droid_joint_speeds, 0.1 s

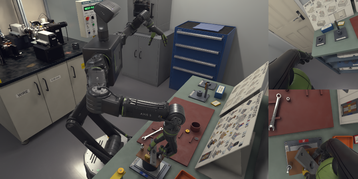R joints 102 74 -109 75 95 -92 -18, 372 -532 116, -67 -20 -71, 66 26 -70, 24, tips 15 20 124, 15 74 125, 6 44 74, -10 40 66, -21 39 60. L joints 82 83 -40 136 91 -98 52, 334 302 306, 0 0 -100, -100 0 0, 96, tips 15 12 123, 21 -106 124, 4 -106 125, -13 -107 122, -28 -104 102. Torso joints 436. Base. Camera 376 -1083 775, -13 84 -53, 99 15 -1

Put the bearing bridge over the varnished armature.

[0.00, 0.00, 0.00, 0.00, 0.00, 0.00, 0.00, 0.80, -0.001, 0.062, 0.000, 0.001, -0.052, 0.000, 0.000, 0.000, 0.000, 0.000, 0.000, 0.000, 0.000, 0.000, 0.000, 0.00, 0.00, 0.00, 0.00, 0.00, 0.00, 0.00, 0.00, 0.000, 0.000, 0.000, 0.000, 0.000, 0.000, 0.000, 0.000, 0.000, 0.000, 0.000, 0.000, 0.000, 0.000, 0.000, 0.000, 0.000, 0.000, 0.00]
